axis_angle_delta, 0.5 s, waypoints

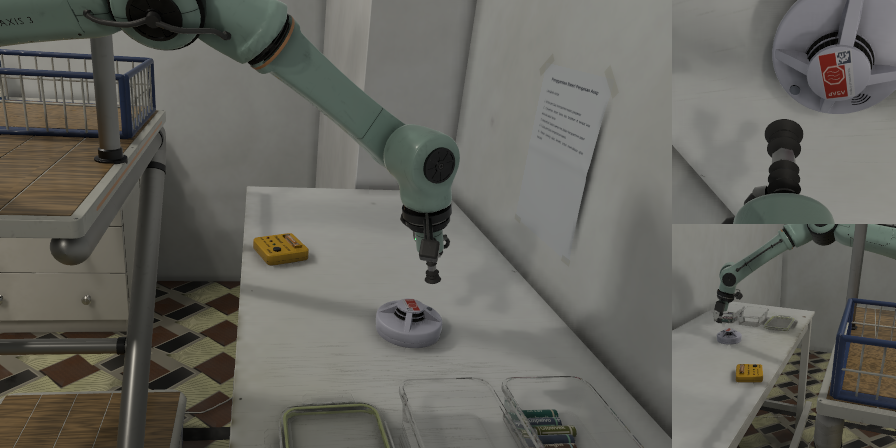R 304 717 78, -7 23 -97, -1 -97 -23, 40. Camera 1041 449 465, -92 14 -37, 12 99 7

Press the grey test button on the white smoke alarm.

position: -0.2 0.8 -3.5; rotation: 0.61 0.25 0.75 0.6
